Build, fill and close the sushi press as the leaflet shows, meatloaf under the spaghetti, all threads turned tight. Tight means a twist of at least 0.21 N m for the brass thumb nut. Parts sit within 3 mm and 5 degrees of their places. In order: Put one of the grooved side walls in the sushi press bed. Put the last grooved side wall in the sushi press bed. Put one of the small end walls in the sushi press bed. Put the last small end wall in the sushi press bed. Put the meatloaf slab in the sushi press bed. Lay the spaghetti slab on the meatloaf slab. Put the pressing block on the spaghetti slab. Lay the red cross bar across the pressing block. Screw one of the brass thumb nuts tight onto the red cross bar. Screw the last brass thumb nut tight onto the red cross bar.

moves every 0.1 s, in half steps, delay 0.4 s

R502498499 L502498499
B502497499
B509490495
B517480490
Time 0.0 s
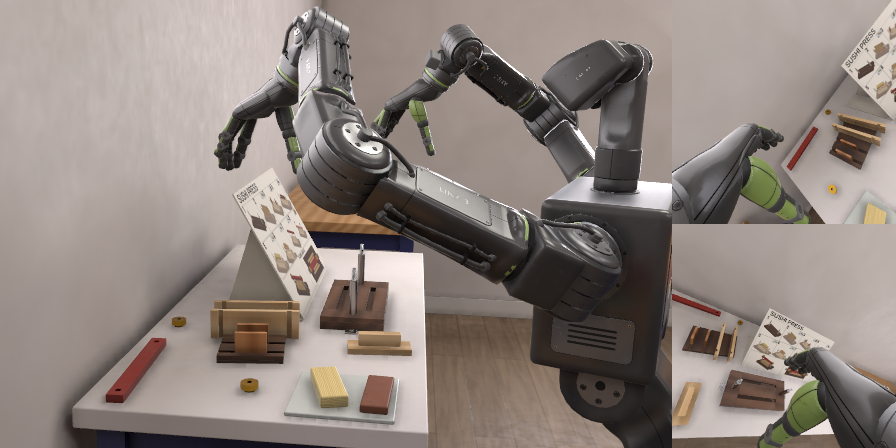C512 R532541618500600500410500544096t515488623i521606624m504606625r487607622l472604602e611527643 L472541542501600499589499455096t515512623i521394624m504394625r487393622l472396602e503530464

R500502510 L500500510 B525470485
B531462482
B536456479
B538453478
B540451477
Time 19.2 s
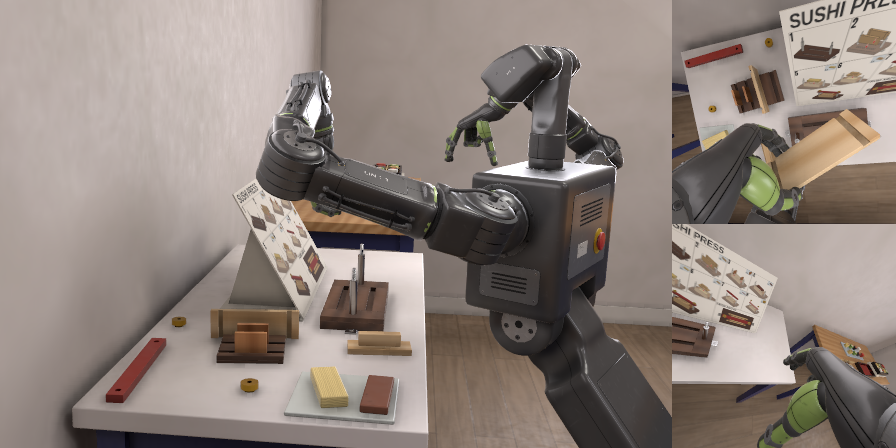C512 R580555699501600500419501558096t515488623i523606624m506606625r490540570l478539564e658553701 L504565615570565531559424526051t515486624i524420625m507421625r490458556l478458551e483539534

R434484424510464525500t500513500i500489500m500488500
R436486428508460526500t500513500i500489500m501488500
R436486428505460525500t500511500i500488500m501488500e479486505
R436486428504460527500t500510500i500493500m500488500
R436486428502460528500t500508500i500494500m500495500
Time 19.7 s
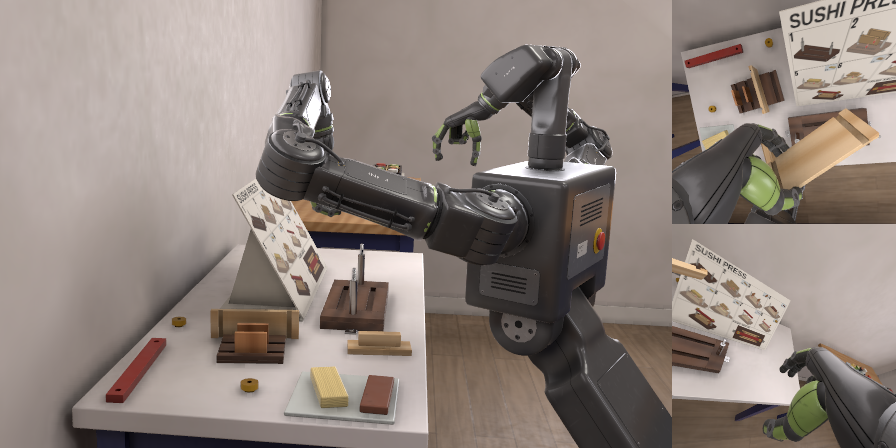C512 R568553687492600505411491545066t515506624i524586626m506589625r490540566l479539560e651547703 L504565615570565531559424526051t516486624i524420625m507421625r490457556l478458551e483539534

R434486429499460527500t500502500m500495500 L501498497
R434486431498460528500i500499500m500499500
R434486431496460527500t500505499i500496499m500495499r500500499l500500499e455500509
R435486430495460528500t500502500i500499500m500499500l501500500e451500507 Lt500482497
R435486433492462527500t500506499i500496499m500497499l500500499e442506508
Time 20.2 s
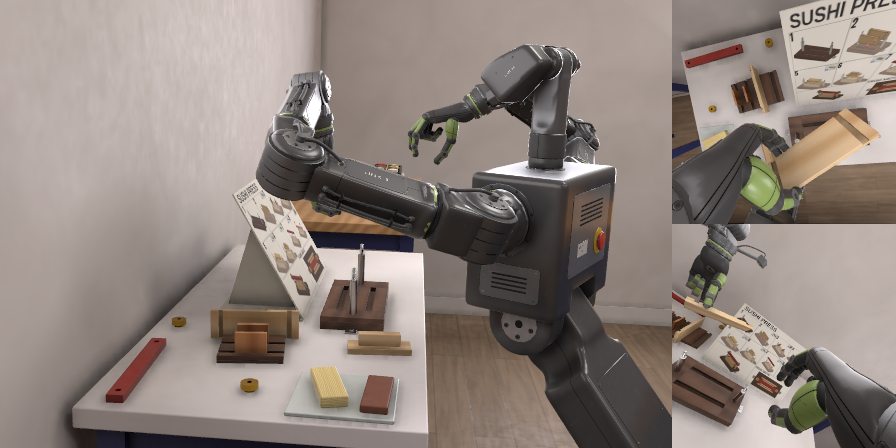C512 R548550668467595503406467510033t515523624i524571626m506571625r490540566l479539560e643544705 L504565615570565531559424526051t516486624i524420625m507421625r490457556l478458551e483539534

R437486436491466523500t500499500i500501500m500501500l500500501e434504506
R440486441492472517500
R453490452496484512500
R461496461497492507500
R464520469l501500500
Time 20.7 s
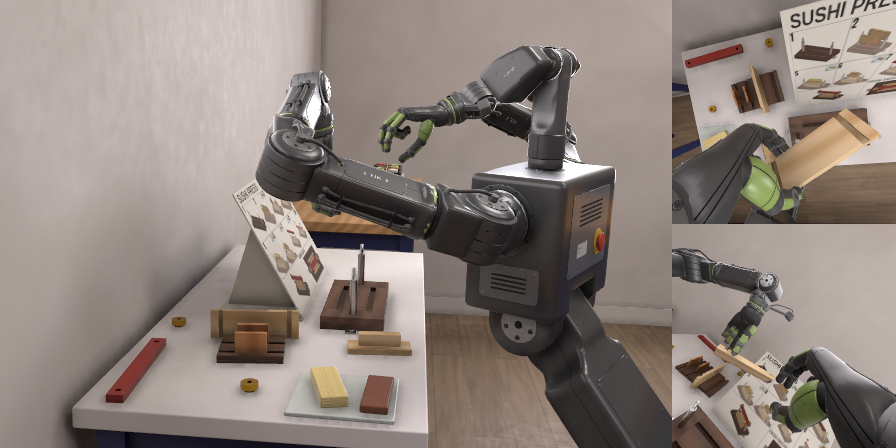C512 R529546649448584484419446478026t515526624i524567625m506567625r490540566l479539559e629543708 L504565615570565531559424526051t516486624i524420625m507421625r490457556l478458551e483539534

R461546476
R462552480
R468542485
R483524492
hold
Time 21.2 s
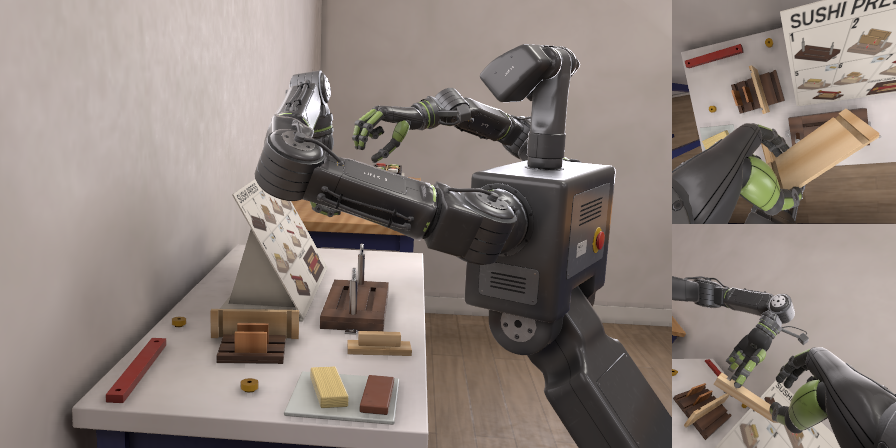C512 R515546636444578473428438469028t515525624i524568625m506568625r490540566l479539560e613543708 L504565615570564531559424526051t516486624i524420625m507421625r490457556l478458551e483539534

hold
hold
hold
R502498499 Lt499482497i500508499m499510497
R498502497
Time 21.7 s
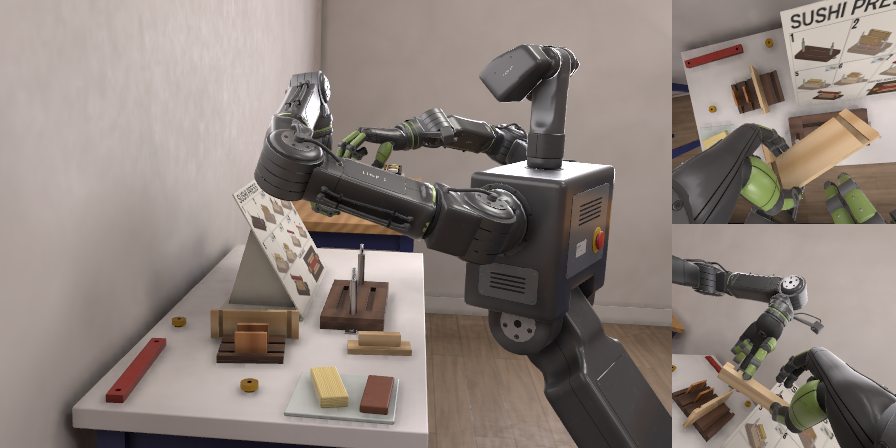C512 R508555633444578473428438469028t515525624i524568625m506568625r490540566l479539560e605547707 L504565615570564531559424526051t516486624i524420625m507421625r490457556l478458551e483539534

R492510496497500502500
R488516496
R487518492
R489518491
R490516492
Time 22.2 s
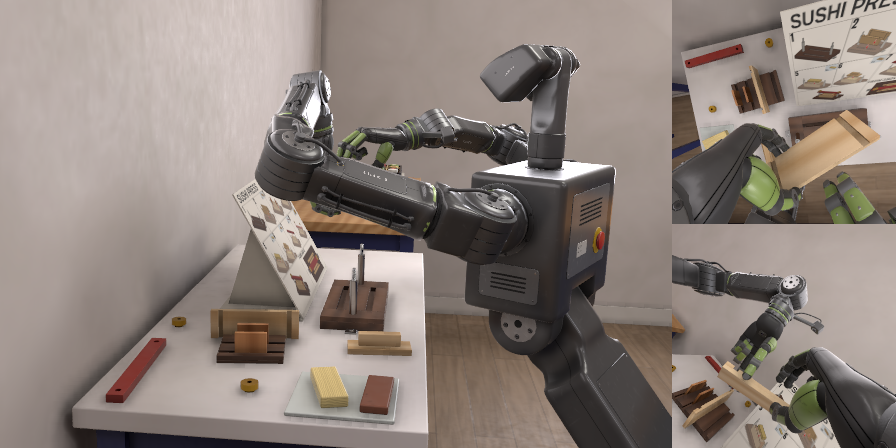C512 R507556633443578473428437470028t515525624i524568625m506568625r490540566l479539560e605547707 L504565615570564531559424526051t515486624i524420625m506421625r490457556l478458551e483539534

R491512494
R494506495
R498502497
R502500499e503494501
hold
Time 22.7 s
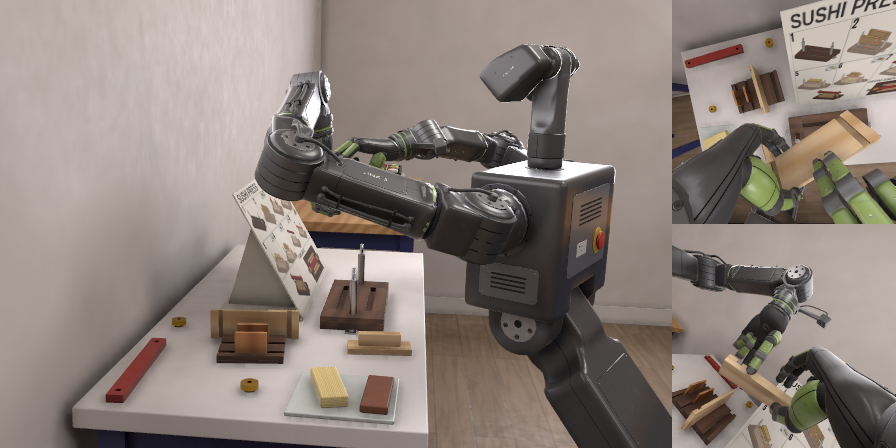C512 R503561632443577472429437470028t515525624i524568625m506568625r490540566l479539560e601552707 L504565615570564531559424526051t515486624i524420625m506421625r490457556l478458551e483539534

hold
hold
Rt500504500i500496500m500496500
hold
Ri500496500m500496500
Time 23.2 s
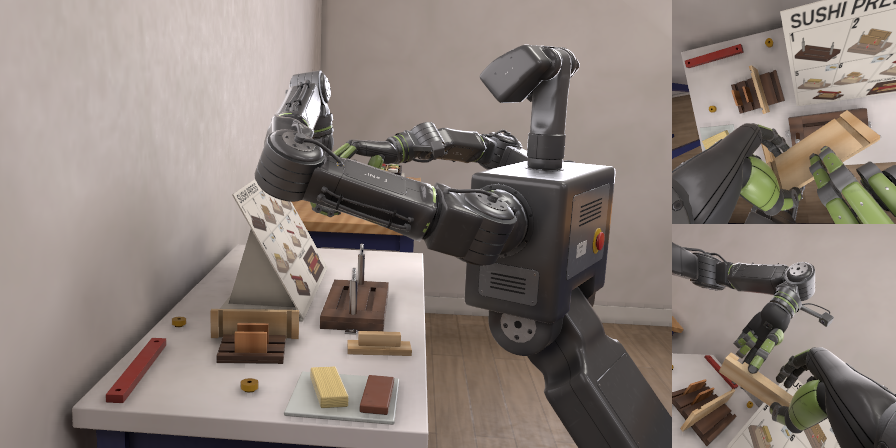C512 R503562631443577472429436470028t515525624i524568625m506568625r490540566l479539560e599552707 L504565615570564531559424526051t515486624i524420625m506421625r490457556l478458551e483539534

Rt500503500i500496500m500496500
Rt500503500i500496500m500496500
Rt500503500i500495500m500496500
Rt500503500i500495500m500496500
Rt500503500i500495500m500496500
Rt500503500i500495500m500495500
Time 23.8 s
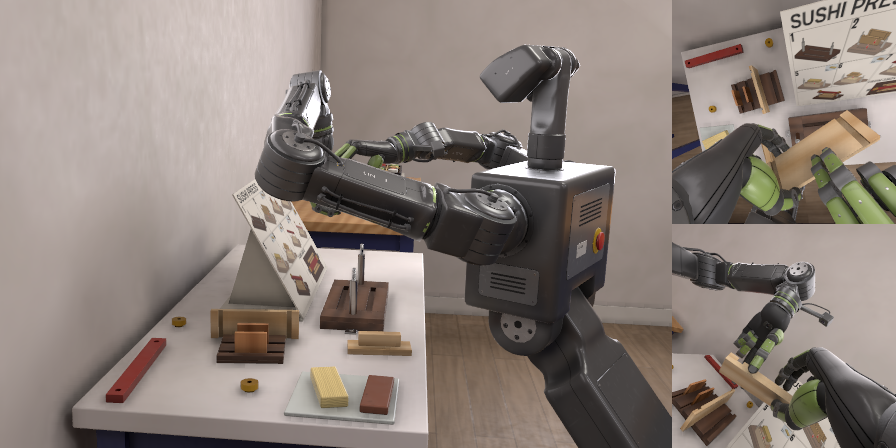C512 R503562631443577472429436470018t515530624i524563625m506563625r490540566l479539560e600552707 L504565615570564531559424526051t515486624i524420625m506421625r490457556l478458551e483539534

Rt500499500i499500500m500495500 Lt501481497i499508499
Rt500501500i499498500m499500500
Rt500507498i499496499m500499499l500500499
Rt501514496i499493497m500497497r500500497l500500497
Rt501516495i499492497m500494497
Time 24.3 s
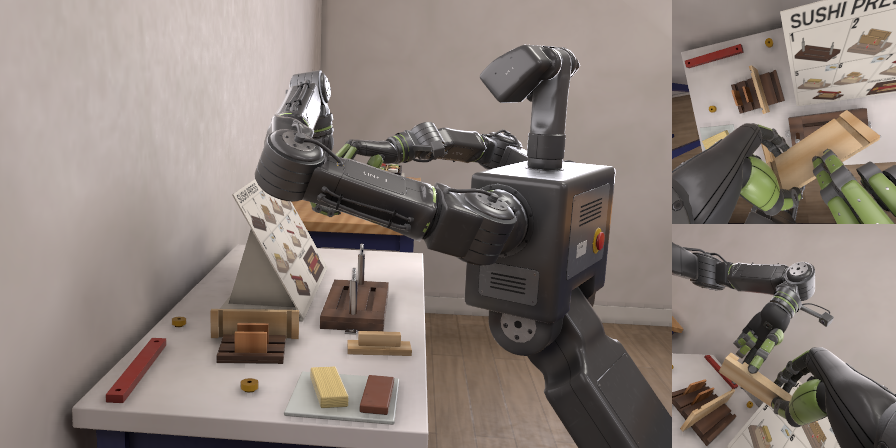C512 R503562631443577472429436470010t515532624i524557626m507557625r490540566l479539560e600552707 L504565615570564531559424526051t515486624i524420625m506421625r490457556l478458551e483539534

Rr500500497l501500497
Rr500500497l501501497
Ri498492497
Rr500500497l500500498
Rr500501497l500500498
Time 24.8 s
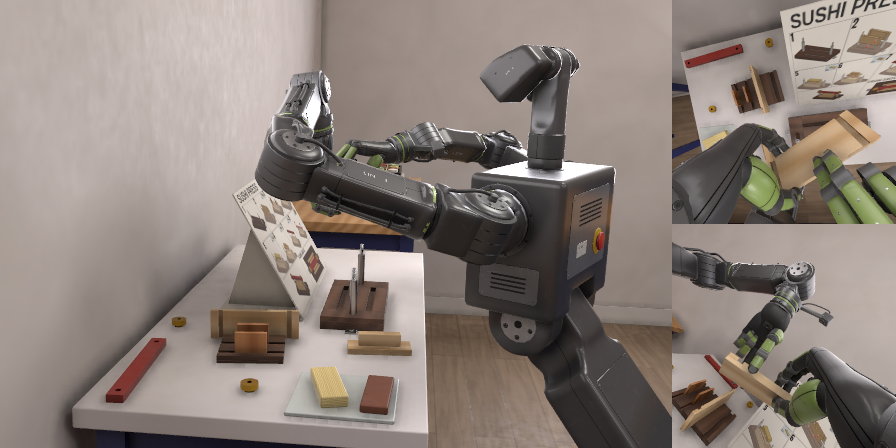C512 R503562631443577472429436470007t515534624i524556626m507556625r490540563l479539557e600552707 L504565615570564531559424526051t515486624i524420625m506421625r490457556l478458551e483539534

Lt501491499i500504500m500505499
Rr500501498l500501498 L501496497t499500500i500501500m500501500
Lt500502500i500498500m500498500
L499496498t500504500i500496500m500496500
Rr500501499l500501499 Lt500510500i500489500m500489500r500501502l500501501
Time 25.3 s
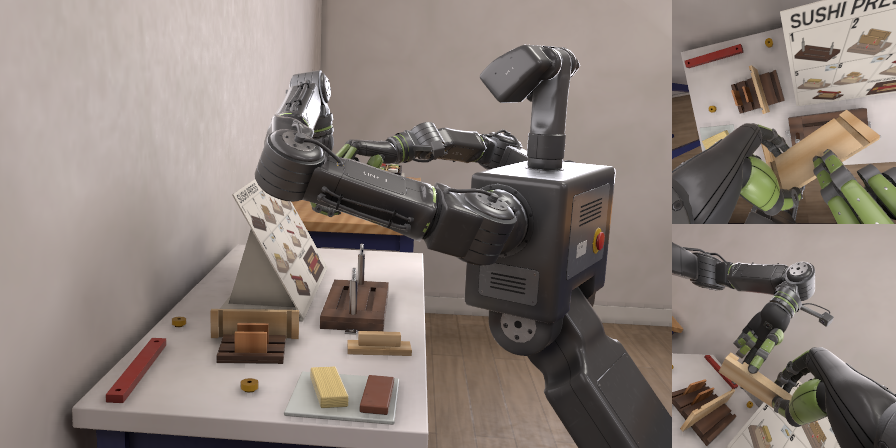C512 R503562631443577472429436470007t515534624i524556626m507556625r490540559l479540554e599552707 L504565615570564531559424526051t515486624i524420625m506421625r490457556l478458551e483539534

L502496499t500510500m500490500r500502504l501503503
Lt500506500r500501503l501502505
Rt502514496m499494497r499501499l500500499 L502496499r500501506l500501503
L498494497l500500502
L491488494r500501505l500499503
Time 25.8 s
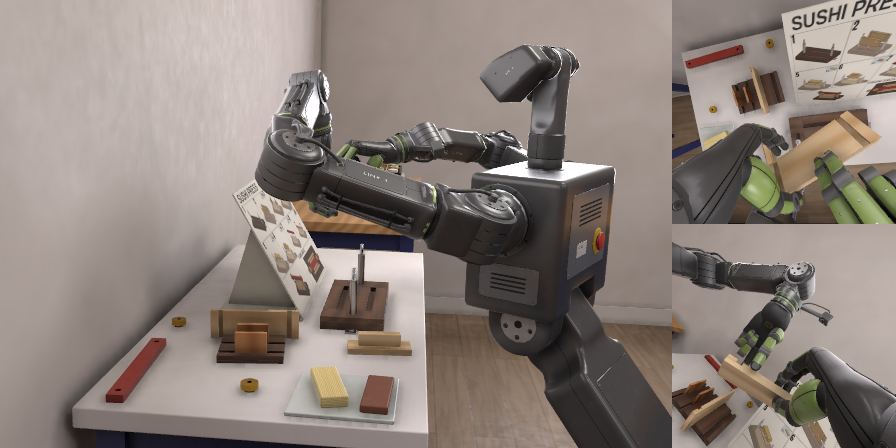C512 R503562631443577472429436470007t515534624i524556626m507556625r490541557l478541552e599552707 L503565615570564531559424526067t515494624i524412626m506412625r490458557l478459552e483539534

L480478489r500500502
L471468483r500500502l501500502
L468464481
L469466483l500500501e507482493
L478476489l500500501e508480494
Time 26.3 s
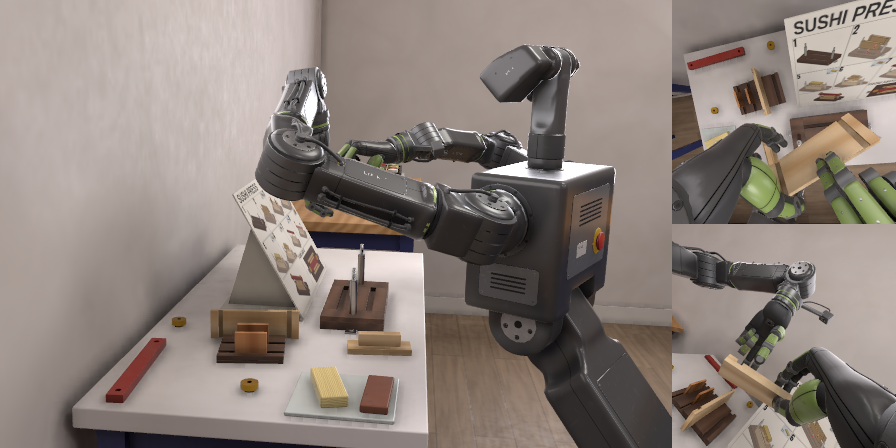C512 R503562631443577472429436470007t515534624i524556626m506556625r490542556l478542551e599552707 L501563614570564531559424526075t515498624i524408625m506408625r490460565l478460557e483539534

L491488494
hold
hold
hold
hold
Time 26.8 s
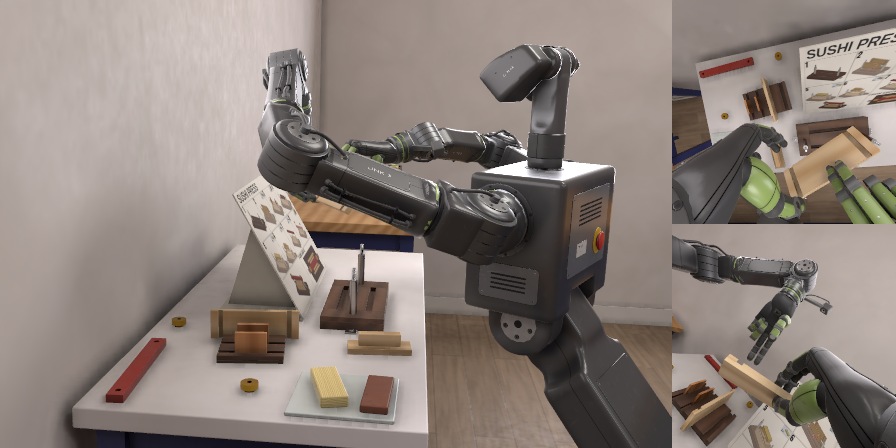C512 R503562631443577472429436470007t515534624i524556626m506556625r490542556l478542551e599552707 L493555610570564531559423526075t515498624i524408625m506408625r490460566l478461559e484535532

L506498501
hold
L504498502
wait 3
R506476501
R509462506502502499500
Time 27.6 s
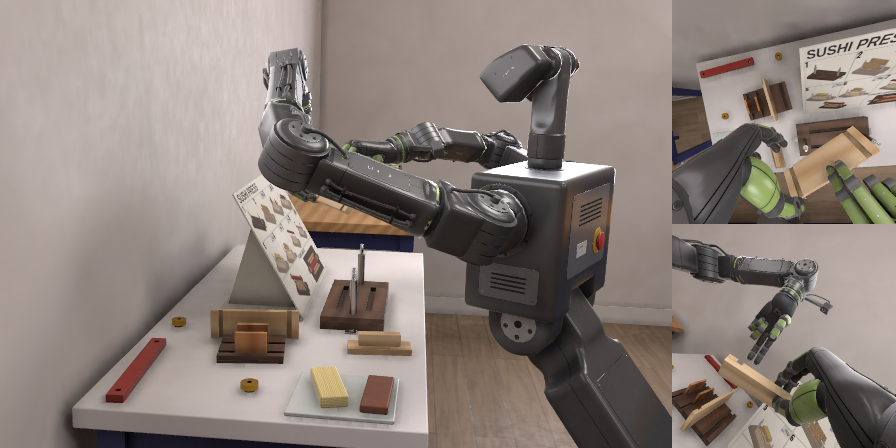C512 R503562631443577472429436470007t515534624i524556626m506556625r490542556l478542551e599552707 L494555611570564531559424526075t515498624i524408625m506408625r490460566l478461559e484535532

R522502519507512488500
R535558530512522475500
R538584534515528465500
R535586534516530460500
R534584532515532458500
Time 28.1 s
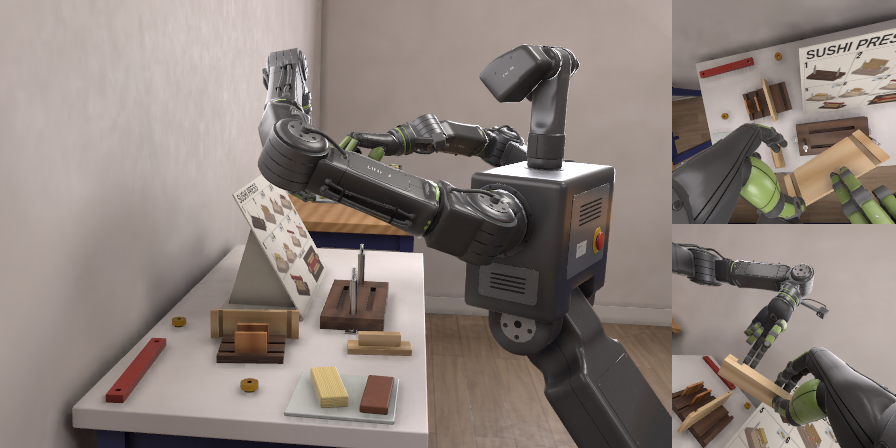C512 R504558632443578474427438471007t515534624i524556626m506556625r490542556l478542551e601549706 L494555611570564531559424526075t515498624i524408625m506408625r490460566l478461559e484535532

R533584531514534457500e478478489
R528588527511532456500
R521590524508530458500
R514590517503524469500
R510586510501516480500
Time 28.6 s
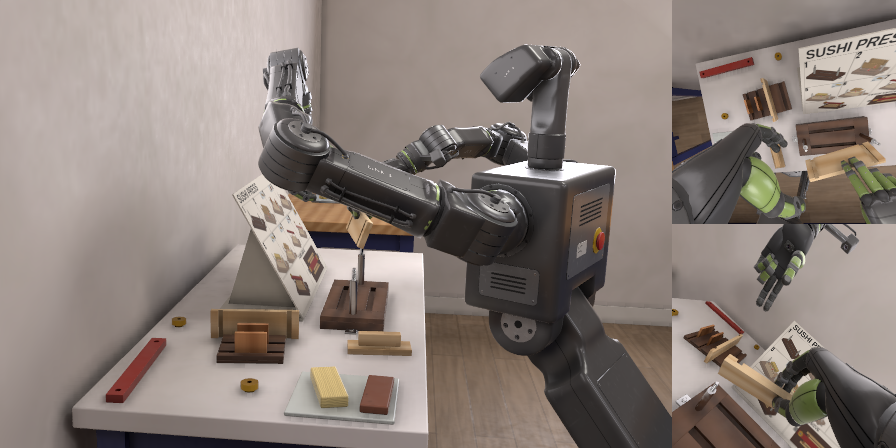C512 R514581642470595496405470488007t515534624i524556626m506556625r490542556l478542551e602546706 L494555611570564531559424526075t515498624i524408625m506408625r490460566l478461559e484535532

R506570505
R504548502502502499500 L504498499
R504524499
R503506498
hold
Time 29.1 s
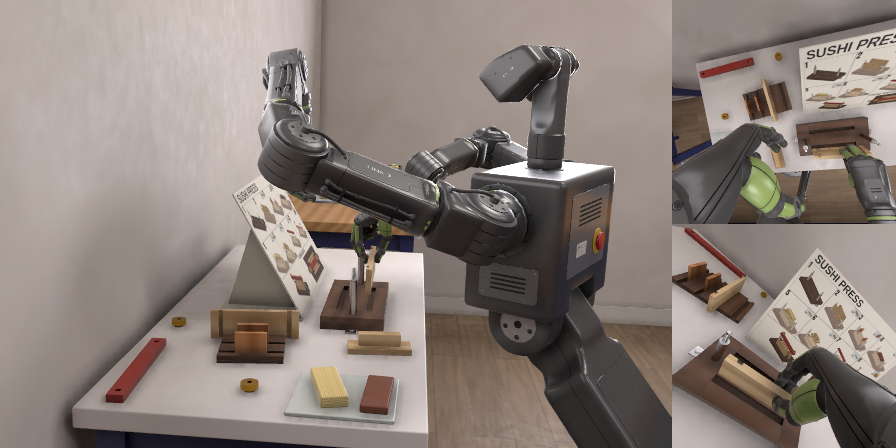C512 R520606647500600503400500509007t515534624i524556626m506556625r490542556l478542551e593549704 L493555611570564531559424526075t515498624i524408625m506408625r490460566l478461559e484535532

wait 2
R502500499499498498500
R503502498
R503504498499498498500
R502506499
R502508499
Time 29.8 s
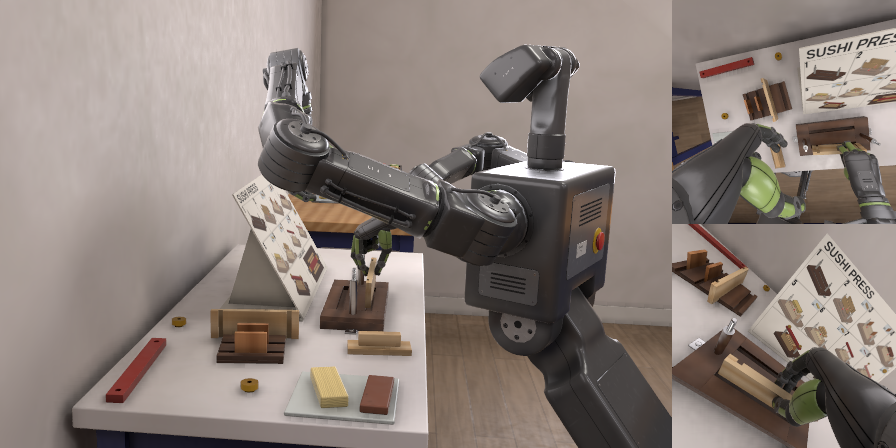C512 R520611647500600504400499509007t515534624i524556626m506556625r490542556l478542551e592553704 L494555611570564531559424526075t515498624i524408625m506408625r490460566l478461559e484535532

R503506498
R502504496
R502504496497500499500
R502506499496500501500
R502508503494500502500
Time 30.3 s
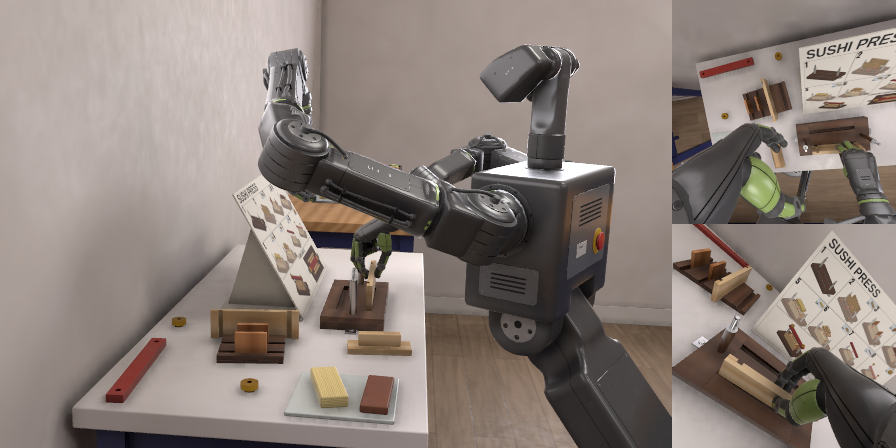C512 R520613647501600503400501508007t515534624i524556626m506556625r490542556l478542551e591554704 L494555611570564531559424526075t515498624i524408625m506408625r490460566l478461559e484535532

R503508505493500500500
R503508505493500500500
R502504503t503514495i498491497m500495498r500501500
R501502502
hold
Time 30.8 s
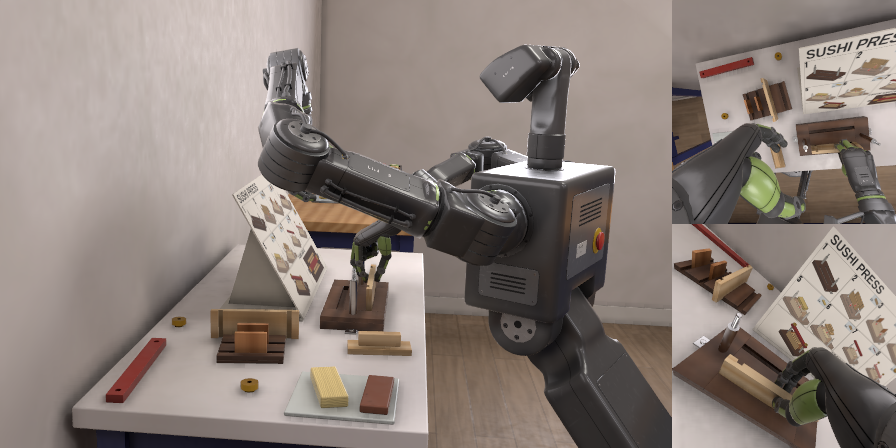C512 R520615647501600500400501508007t515534624i524556626m506556625r490542556l478542551e592556705 L494555611570564531559424526075t515498624i524408625m506408625r490460566l478461559e484535532

hold
Rt502511497i499493497m500496498 L488510493498510504500t500493500i500506500m500506500e502496496
R502496499t501504499i500498499m500499499 L474522486497522509500t500487500i500512500m500512500e505490497
Rt500499500i500501500m500501500 L468534485495540518500t500488500i500512500m500512500e506486498
R502492499t500497500i500503500m500503500 L470546489495556525500t500489500i500512500m500512500e502494506
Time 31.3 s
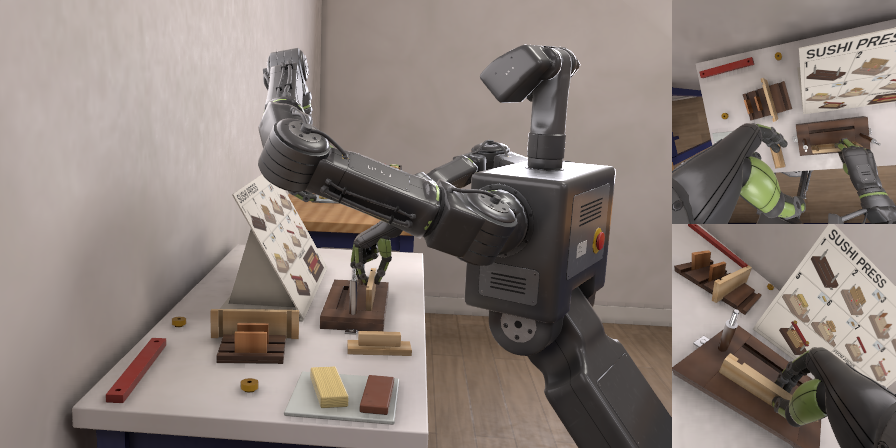C512 R520617647501600497400501508007t515534624i523556626m506556625r490543556l478542551e594557705 L494555611570564531559424526075t515498624i524408625m506408625r490460566l478461559e484535532

R504472499t500495500i500505500m500505500 L474548491498562528500t500495500i500506500m500507500
R509452506500502500500t500494500i500509500m500508500r500498504l501499504e513466501 L476550490500564529500t500497500i500502500m500502500r500500499
R528438534500510500500t500497500i500507500m500506500r500499504l500499503 L479550488503564529500t500498500i500504500m500504500r501500500
R550434565500520500500t499500500i500503500r500498507l501498506 L478550486506564530500t500497500r500500501
R566436586500530500500t500501500r500500504l500500503 L479548488510564529500t500496500r500500501
